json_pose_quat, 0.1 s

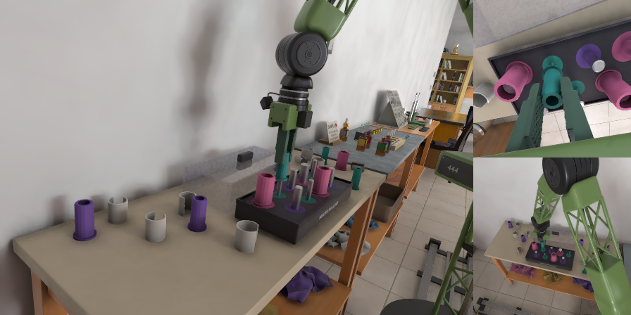R 737 19 123, 0 0 -100, -72 -69 0, 23. Base. Camera 979 675 332, -19 -94 -29, -98 16 11
{"arm": {"position": [0.737, 0.019, 0.123], "rotation": [0.001, -0.920, 0.391, 0.000], "gripper": 0.023}, "base": [0.000, 0.000, 0.000]}

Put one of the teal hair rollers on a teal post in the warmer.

{"arm": {"position": [0.737, 0.019, 0.098], "gripper": 0.017}}
